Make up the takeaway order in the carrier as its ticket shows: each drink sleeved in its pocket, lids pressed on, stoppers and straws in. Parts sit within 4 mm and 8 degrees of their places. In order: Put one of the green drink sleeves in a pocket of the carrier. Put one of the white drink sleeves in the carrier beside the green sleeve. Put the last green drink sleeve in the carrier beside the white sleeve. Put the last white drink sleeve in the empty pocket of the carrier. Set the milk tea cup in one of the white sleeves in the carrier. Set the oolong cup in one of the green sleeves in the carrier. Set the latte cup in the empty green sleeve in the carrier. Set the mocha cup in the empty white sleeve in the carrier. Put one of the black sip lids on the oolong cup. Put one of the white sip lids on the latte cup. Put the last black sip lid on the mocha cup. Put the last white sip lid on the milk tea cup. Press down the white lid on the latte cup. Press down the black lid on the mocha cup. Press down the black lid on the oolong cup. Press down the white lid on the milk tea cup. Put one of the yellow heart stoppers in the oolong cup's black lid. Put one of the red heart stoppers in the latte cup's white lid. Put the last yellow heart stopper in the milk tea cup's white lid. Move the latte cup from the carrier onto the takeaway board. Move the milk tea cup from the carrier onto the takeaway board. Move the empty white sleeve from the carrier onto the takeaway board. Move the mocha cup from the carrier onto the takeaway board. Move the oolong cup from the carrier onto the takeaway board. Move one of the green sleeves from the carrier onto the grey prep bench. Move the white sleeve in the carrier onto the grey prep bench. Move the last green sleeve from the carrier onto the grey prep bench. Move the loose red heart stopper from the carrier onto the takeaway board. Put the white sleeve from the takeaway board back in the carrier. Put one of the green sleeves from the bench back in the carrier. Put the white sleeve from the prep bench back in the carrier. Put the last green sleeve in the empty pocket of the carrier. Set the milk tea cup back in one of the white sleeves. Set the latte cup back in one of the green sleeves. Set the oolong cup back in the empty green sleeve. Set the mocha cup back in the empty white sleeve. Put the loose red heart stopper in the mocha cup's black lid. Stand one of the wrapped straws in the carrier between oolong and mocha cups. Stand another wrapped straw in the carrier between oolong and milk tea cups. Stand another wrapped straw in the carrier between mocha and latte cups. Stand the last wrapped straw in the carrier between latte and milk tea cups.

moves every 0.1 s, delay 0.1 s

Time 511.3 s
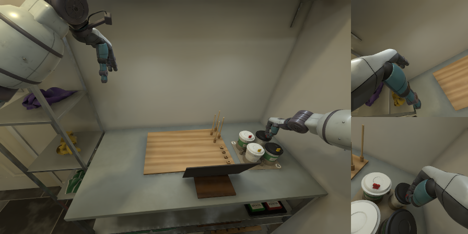C536 R646651412502599510517490598000t521550652i525567654m509555579e662551278 L432548394500600500511500401119t522514652i530370654m506370654e367559302

R501513499
hold
hold
R501510499
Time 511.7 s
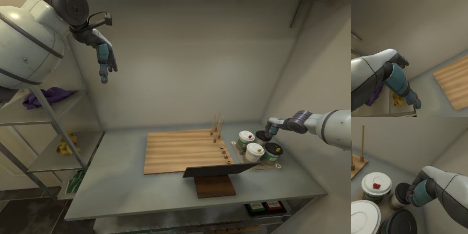C536 R646651412502599510517490598000t520551652i525567654m509556579e662551279 L432549394500600500511500401119t522514652i530370654m506370654e368560302

R501507499
R501504499
R501502499
hold
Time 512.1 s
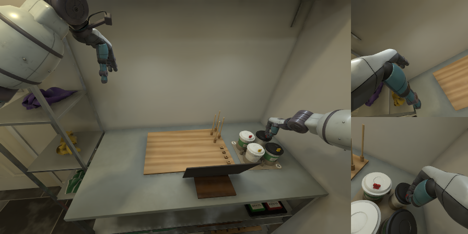C536 R646651411502600510517490598000t521551652i525567654m509556579e662551278 L432549394500600500511500401119t522514652i530370654m506370654e367559301

R501502500
hold
hold
R500501499t504524490i505476489
R500500499t501508497i501491497
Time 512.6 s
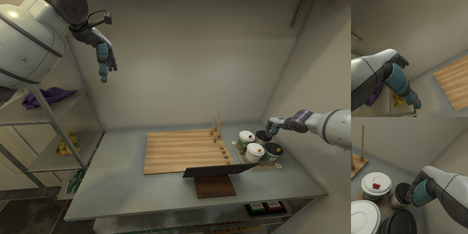C536 R646651411502600509517490598000t521551652i525567654m509556579e662551278 L432548394500600500511500401119t522514652i530370654m506370654e367559301

Rt500499500i500501500
hold
hold
R501500500t500499500i500500499
R501497500t501497500i500502500
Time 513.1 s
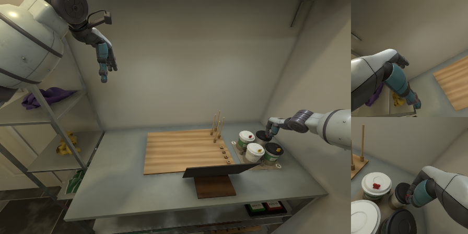C536 R646650411502600509517491598000t520549652i524570655m509556579e662551278 L432548394500600500511500401119t522514652i530370654m506370654e367559301

R500494500t501492500i499506500m500499503
R500490500t501490501i499510500m500500505
R500489500i499507500m500499510
R499489500
